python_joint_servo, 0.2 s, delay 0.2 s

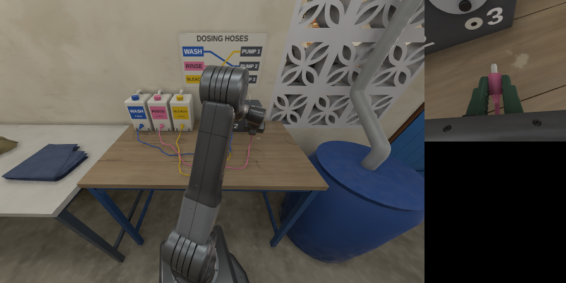R joints 38 39 75 7 32 -13, 552 -447 62, 49 -29 -82, -50 -86 1, 17. Torso joints 348. Base. Camera -85 -24 553, 77 -20 -61, -26 -97 0
arm.servo_j([0.661, 0.674, 1.314, 0.125, 0.554, -0.222])
arm.gripper.move(0.017)
torso.move(0.348)
base.move(0.000, 0.000, 0.000)

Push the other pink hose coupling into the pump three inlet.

arm.servo_j([0.694, 0.761, 1.138, 0.351, 0.698, -0.609])
arm.gripper.move(0.000)
